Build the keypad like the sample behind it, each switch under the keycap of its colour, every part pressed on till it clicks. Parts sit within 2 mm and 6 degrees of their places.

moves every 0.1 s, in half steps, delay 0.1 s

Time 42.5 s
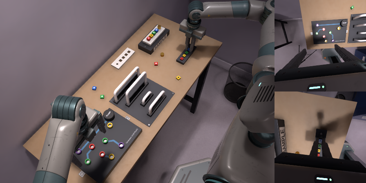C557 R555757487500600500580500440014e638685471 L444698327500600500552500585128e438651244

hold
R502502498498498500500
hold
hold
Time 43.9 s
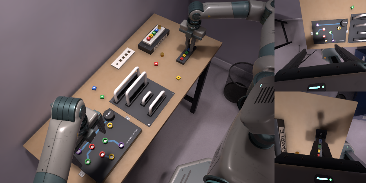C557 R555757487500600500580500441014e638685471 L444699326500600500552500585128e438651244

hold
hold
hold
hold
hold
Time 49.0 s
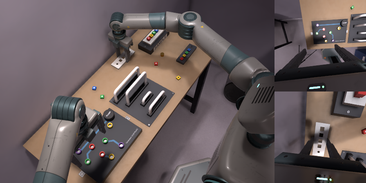C557 R461761480500600500581500441054e545689462 L444699326500600500552500585128e439652244

R506480499500506500490
R514450499500514500490
R533422501500534500500
R557410500500558500500
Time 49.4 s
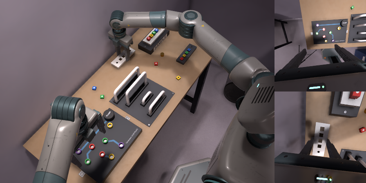C557 R462757480500600500578500437054e546687463 L444699326500600500552500585128e439652244

R580414501500580500500
R594428500500592500500
R600444500500596500500
R603458502500598498500
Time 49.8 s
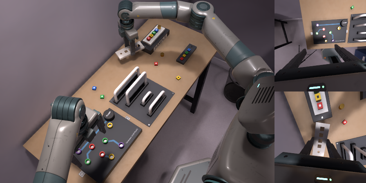C557 R476743480499600501538501407054e562680471 L444698326500600500552500585128e439652244

R601468502498598498500
R600474500498598498500
R598480501498598500500
R597482501500598500500e590490517
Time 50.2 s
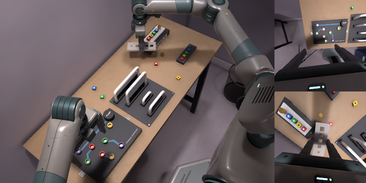C557 R492739481500600500484500401054e578679475 L444699326500600500552500585128e439652244

R597486501500598500500
R596488499500598498500
R596492499500598498500
R596492499498598498500
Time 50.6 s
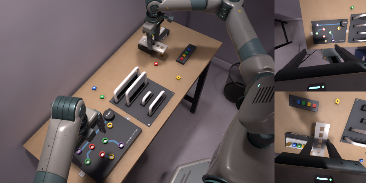C557 R508737481500600501434500425054e593678477 L444698326500600500552500585128e439652244

R597494501500598500500
R598496501500598500500
R600498500500598500500
R602502500498598498500
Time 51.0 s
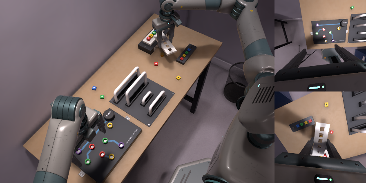C557 R522737482500600501407500464054e605678478 L444698327500600500552500585128e439652244

R604508500498598498500
R606518499500598498500e599510484
R604536500500598500500
R596556499500594500500
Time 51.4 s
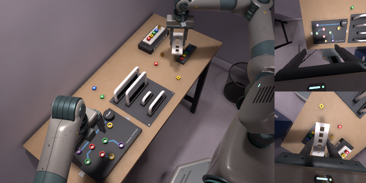C557 R541740482500600500403500525054e625681475 L444698327500600500552500585128e439652244

R578568499500578500500
R551566499500554498500
R526550498500530498500
R510532498
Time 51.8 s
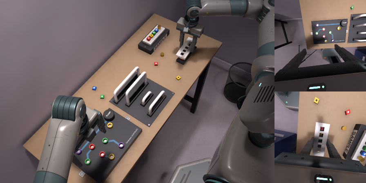C557 R550749483500600500417500556054e634683472 L444698327500600500552500585128e438652244

R503516497
hold
R503500497
hold
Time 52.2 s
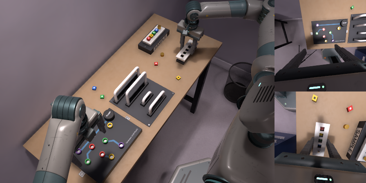C557 R551753483501600500419501559054e635684472 L444699327500600500552500585128e438652244

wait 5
R499496496
hold
hold
hold
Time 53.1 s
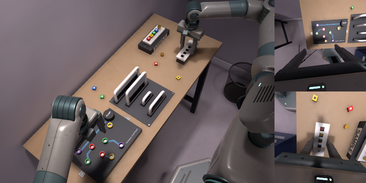C557 R551753482501600500419501559054e635684472 L444698327500600500552500585128e438651244

hold
R502508498
R502518498500502502500
R502524498
R500524498
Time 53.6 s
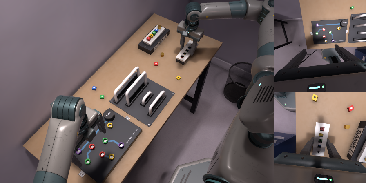C557 R551755482500600500420500560054e635684472 L444698327500600500552500585128e438651244

R500522498
R500520498
hold
R502506498
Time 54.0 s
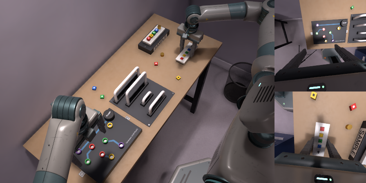C557 R551759482500600500420500560054e635685472 L444698327500600500552500585128e438651244

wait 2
R502506498
R502512498
R502518498
R502522498
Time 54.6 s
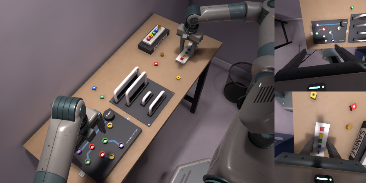C557 R551759482500600500420500560054e635685472 L444698326500600500552500585128e438651244

hold
hold
R502510498
R502502498
R502500498
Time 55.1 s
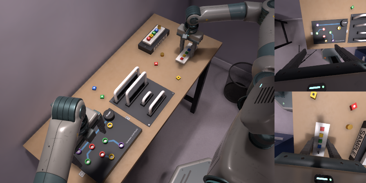C557 R551759483500600500420500560054e635685472 L444699326500600500552500585128e438652245

hold
hold
hold
hold
R502500498500500500518
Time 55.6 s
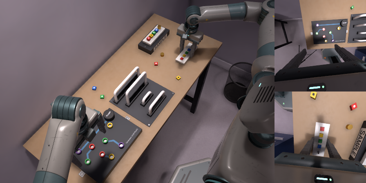C557 R551759483500600500420500560054e635685472 L444698327500600500552500585128e438652244

hold
hold
hold
R499482496500498500500
